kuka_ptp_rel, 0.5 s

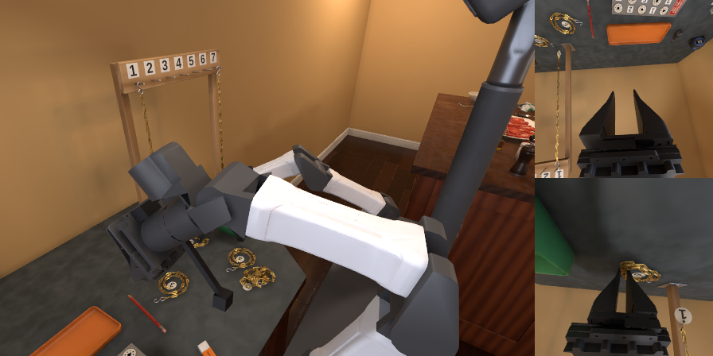R joints 30 64 53 26 104 17, 606 -21 795, 62 8 -78, -13 99 -1, 11. L joints -11 -22 103 48 90 -3, 371 361 1111, 76 14 -63, -15 99 4, 32. Camera 30 572 1497, 42 -76 -50, -86 -50 4

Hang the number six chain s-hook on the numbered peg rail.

R: PTP_REL {A1 6.80, A2 -3.91, A3 1.37, A4 5.31, A5 1.80, A6 4.73}
R: GRIP(0.6)
L: GRIP(31.5)
